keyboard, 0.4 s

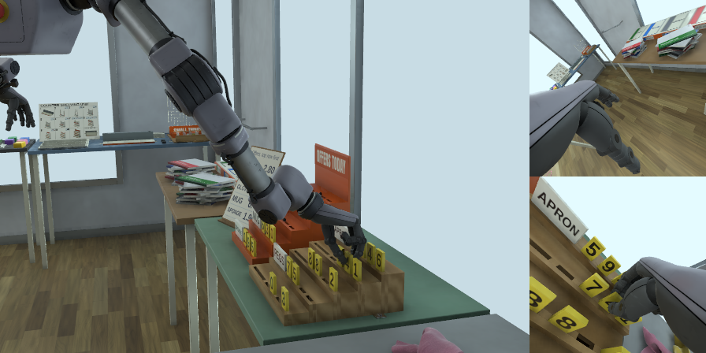R 182 439 1288, 24 96 -15, 94 -19 29, 8, tips 15 35 125, 22 59 125, 5 57 126, -11 40 66, -27 38 60. L -837 201 2017, 0 100 0, -24 0 -97, 96, tips 15 12 123, 26 -105 124, 5 -106 125, -16 -106 122, -40 -102 103. Base. Camera 547, 0 19 98, 100 2 0

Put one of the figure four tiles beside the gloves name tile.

R> r4 x6 thumb 0 -1 -1 index 0 -4 0 middle 0 0 -1
